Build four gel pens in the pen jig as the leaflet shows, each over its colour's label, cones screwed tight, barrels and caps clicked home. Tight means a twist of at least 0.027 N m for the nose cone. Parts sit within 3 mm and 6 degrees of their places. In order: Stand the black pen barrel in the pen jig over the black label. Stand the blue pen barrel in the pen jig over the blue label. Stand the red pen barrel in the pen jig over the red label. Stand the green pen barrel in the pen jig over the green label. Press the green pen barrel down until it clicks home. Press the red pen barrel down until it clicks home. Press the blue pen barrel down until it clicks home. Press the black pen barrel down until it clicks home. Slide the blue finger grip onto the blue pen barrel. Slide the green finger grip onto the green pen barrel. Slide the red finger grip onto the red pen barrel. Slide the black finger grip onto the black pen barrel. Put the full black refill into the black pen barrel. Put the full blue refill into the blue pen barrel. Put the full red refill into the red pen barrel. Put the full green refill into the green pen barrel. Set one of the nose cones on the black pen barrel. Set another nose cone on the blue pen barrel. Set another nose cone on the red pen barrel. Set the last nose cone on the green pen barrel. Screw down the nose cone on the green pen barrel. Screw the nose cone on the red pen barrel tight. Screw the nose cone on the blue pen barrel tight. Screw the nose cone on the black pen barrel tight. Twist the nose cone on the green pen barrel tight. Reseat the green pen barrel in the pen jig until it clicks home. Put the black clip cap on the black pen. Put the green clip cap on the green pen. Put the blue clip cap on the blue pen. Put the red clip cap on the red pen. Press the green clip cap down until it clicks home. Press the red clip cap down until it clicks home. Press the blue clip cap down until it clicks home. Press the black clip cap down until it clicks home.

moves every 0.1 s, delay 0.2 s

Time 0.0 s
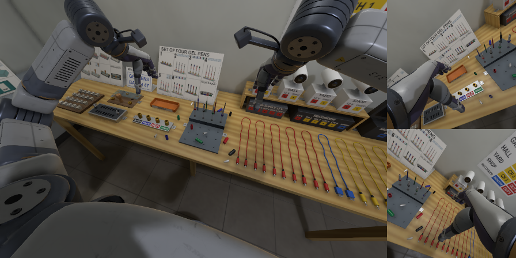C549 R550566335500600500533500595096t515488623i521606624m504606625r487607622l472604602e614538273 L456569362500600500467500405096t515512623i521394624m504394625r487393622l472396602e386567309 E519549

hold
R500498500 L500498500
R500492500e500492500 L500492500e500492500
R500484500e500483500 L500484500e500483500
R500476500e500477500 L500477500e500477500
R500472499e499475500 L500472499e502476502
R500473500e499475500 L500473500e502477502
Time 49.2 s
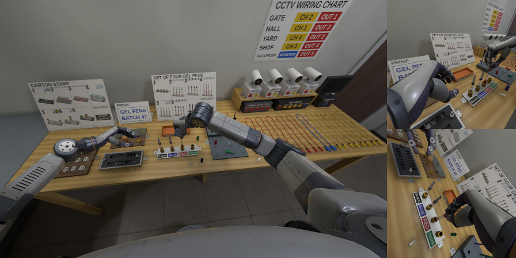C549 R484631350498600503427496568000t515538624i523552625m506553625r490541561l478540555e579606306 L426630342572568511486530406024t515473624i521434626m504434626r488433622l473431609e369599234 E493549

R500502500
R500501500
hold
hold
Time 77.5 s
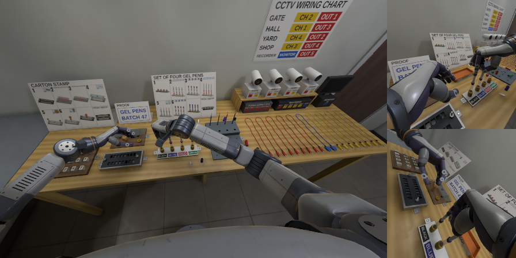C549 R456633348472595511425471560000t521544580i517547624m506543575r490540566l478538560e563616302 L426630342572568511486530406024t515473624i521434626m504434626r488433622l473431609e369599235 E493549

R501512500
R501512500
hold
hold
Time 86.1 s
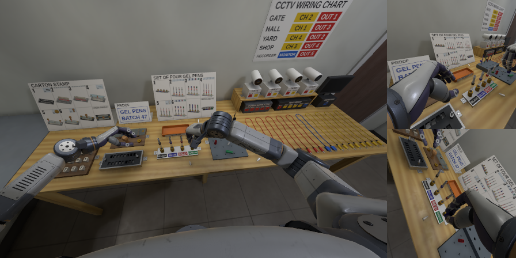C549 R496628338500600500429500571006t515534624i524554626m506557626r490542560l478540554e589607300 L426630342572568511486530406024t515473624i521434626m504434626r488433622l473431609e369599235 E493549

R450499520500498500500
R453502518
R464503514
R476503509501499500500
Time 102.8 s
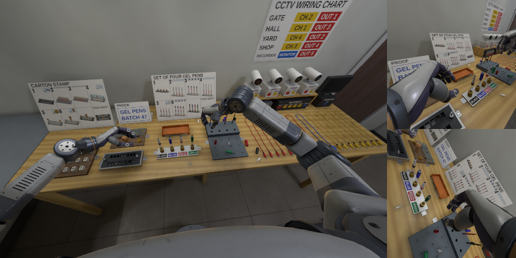C549 R521620357501600502429500571024t515527625i523566626m506566626r490540566l479539559e603599297 L426630342572568511486530406024t515473624i521434626m504434626r488433622l473431609e369599234 E493549

R514548503499500500500
R510545503
R506536501
R504525501
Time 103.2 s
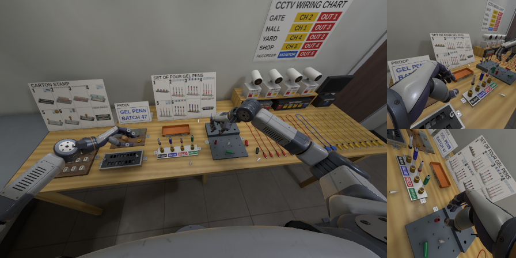C549 R532639359500600500430501571024t515527625i523566626m506566626r490540566l479539559e609603287 L426630342572568511486530406024t515473624i521434626m504434626r488433622l473431609e369599234 E493549

R502512500
hold
hold
hold
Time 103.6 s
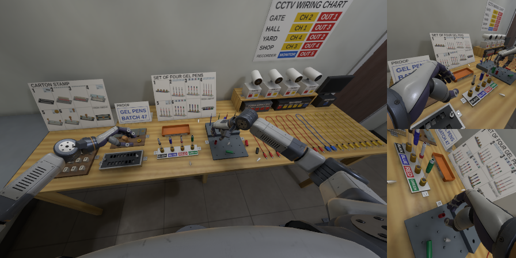C549 R534648360500600500430501571024t515527625i523566626m506566626r490540566l479539559e609605285 L426630342572568511486530406024t515473624i521434626m504434626r488433622l473431609e369599234 E493549

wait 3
R500510500
R499520500501500500500
R499524500
R500520500
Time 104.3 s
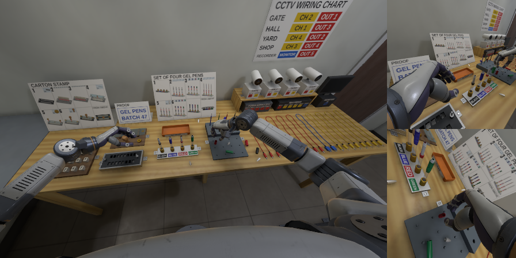C549 R534649360500600500430500571024t515527625i523566626m506566626r490540566l479539559e609605285 L426630342572568511486530406024t515473624i521434626m504434626r488433622l473431609e369599234 E493549

R501516500
R500512500
R500507500
hold
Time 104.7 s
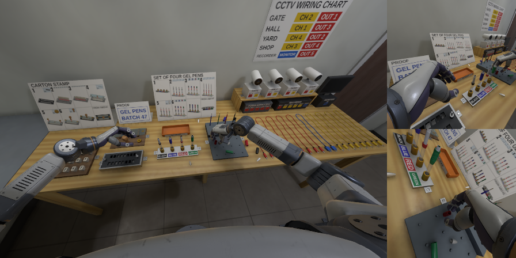C549 R534657360500600500430500571024t515527625i523566626m506566626r490540566l479539559e608608283 L426630342572568511486530406024t515473624i521434626m504434626r488433622l473431609e369599234 E493549

hold
hold
Rt500506500i500494500m500494500
hold
Rt500506500i500494500m500494500
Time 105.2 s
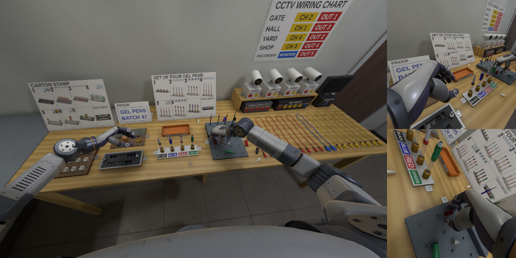C549 R534659360500600501430500571024t515527625i523566626m506566626r490540566l479539559e607608283 L426630342572568511486530406024t515473624i521434626m504434626r488433622l473431609e369599234 E493549

Rt500506500i500494500m500494500
Rt500505500i500494500m500494500
Rt500502499i500493499m500496499
Rt500505498i500497499r500500499
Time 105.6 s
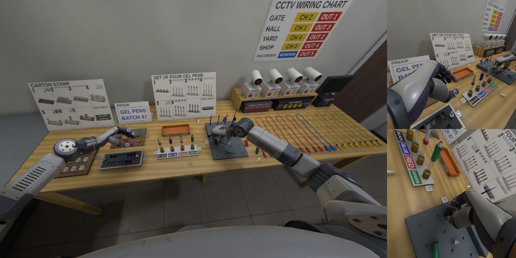C549 R534659360500600501430500571008t515534625i524557626m507557626r490540566l479539559e607608283 L426630342572568511486530406024t515473624i521434626m504434626r488433622l473431609e369599234 E493549

Rt501509497m500497498r500500497l500500498
Ri499499499
Rr500500497l501500497
Rt500507498i499497498m499496498r500500497
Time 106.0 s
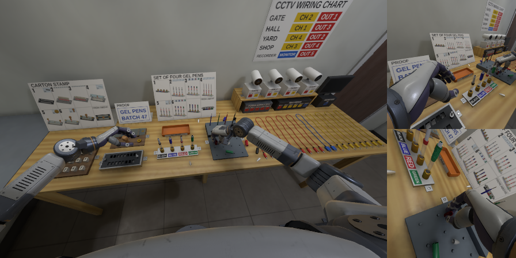C549 R534659360500600501430500571007t515535624i524556626m507557626r490540564l479539558e607608283 L426630342572568511486530406024t515473624i521434626m504434626r488433622l473431609e369599234 E493549

Rr500500497l500500498
hold
R499497500r500501498l500501498
R498482500e504492505
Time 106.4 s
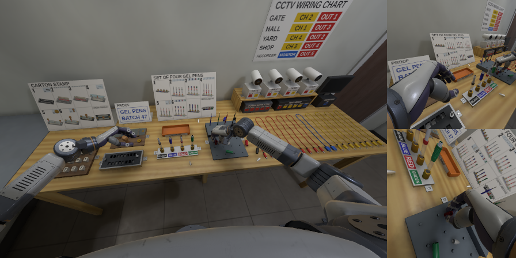C549 R534659360500600501430500571006t515535624i524556625m506557626r490540561l479539555e608608283 L426630342572568511486530406024t515473624i521434626m504434626r488433622l473431609e369599234 E493549

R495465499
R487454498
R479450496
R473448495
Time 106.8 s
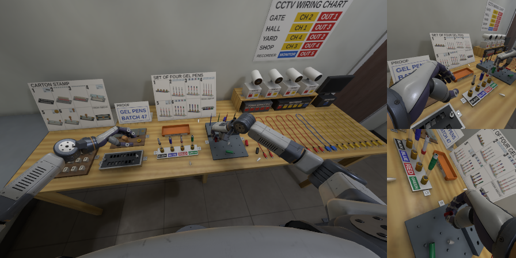C549 R531647359500600501430500571006t515535624i524556625m506557626r490541559l479540554e608605286 L426630342572568511486530406024t515473624i521434626m504434626r488433622l473431609e369599234 E493549

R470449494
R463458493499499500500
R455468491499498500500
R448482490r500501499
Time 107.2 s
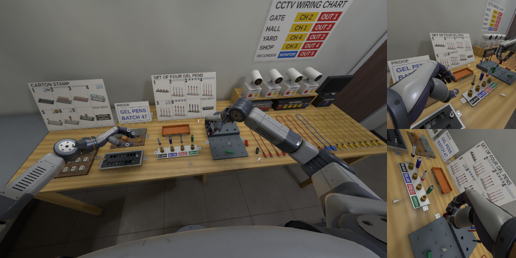C549 R519627357500600501430500571000t515539623i523555624m506555625r490541559l479540554e602602295 L426630342572568511486530406024t515473624i521434626m504434626r488433622l473431609e369599234 E493549

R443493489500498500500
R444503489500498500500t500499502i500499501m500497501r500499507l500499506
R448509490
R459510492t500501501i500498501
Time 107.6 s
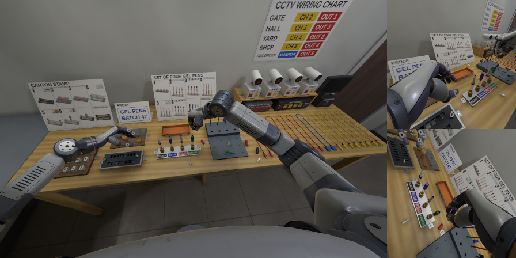C549 R497623353501600500428500569000t515541623i523554624m506553625r490541561l479540555e586604304 L426630342572568511486530406024t515473624i521434626m504434626r488433622l473431609e369599234 E493549

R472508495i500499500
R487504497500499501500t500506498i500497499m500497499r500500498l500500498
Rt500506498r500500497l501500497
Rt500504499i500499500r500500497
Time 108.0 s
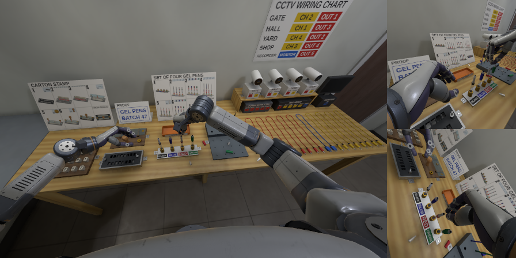C549 R484626350500600500427500569000t515542624i523552625m506551625r490540565l478539559e575606307 L426630342572568511486530406024t515473624i521434626m504434626r488433622l473431609e369599234 E493549

R500500500l501500498
Rt500499500i501505501m500496497r500500498
Rt499482503i500520504m499489485r500500499
Rt499463502i497537502m498487467r500500501l500500501
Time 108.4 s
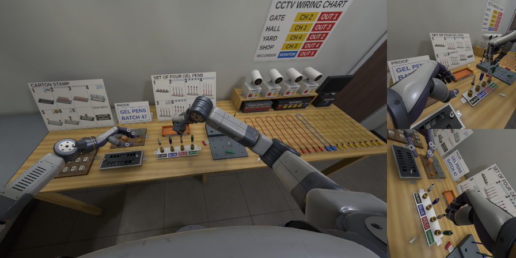C549 R484626350500600500427500568000t515542624i524553626m506550625r491540562l479539556e575606307 L426630342572568511486530406024t515473624i521434626m504434626r488433622l473431609e369599234 E493549

Rt498460500i493542498m500495459r500500502l500500502
Rt501467497i495529496m501503470l500500503
Rt501480496i494516495r500500502
Rt501489497l500500502
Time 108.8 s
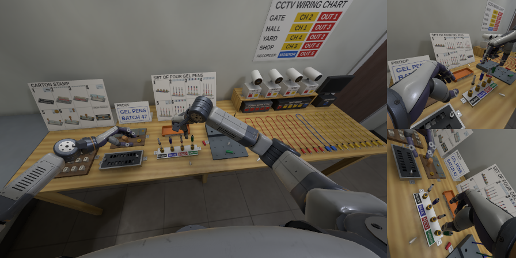C549 R484626350500600500427500568056t514499626i519599626m505540581r491540564l479539558e575607307 L426630342572568511486530406024t515473624i521434626m504434626r488433622l473431609e369599234 E493549

Rm501502497r499500502
hold
hold
hold
hold
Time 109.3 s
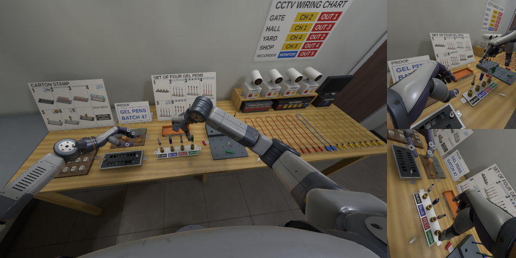C549 R484626350500600500427500568069t515488623i515601625m507543574r490540566l479539560e575607307 L426630342572568511486530406024t515473624i521434626m504434626r488433622l473431609e369599234 E493549

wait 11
R506501501503495500500t500515501i500492500
R512502503505490501500t500517501i500489500
R518503504507487501500t500515501i500489500
R520504505509485501500t500513500i500490500
R520504505510483501500t500514500i500488500
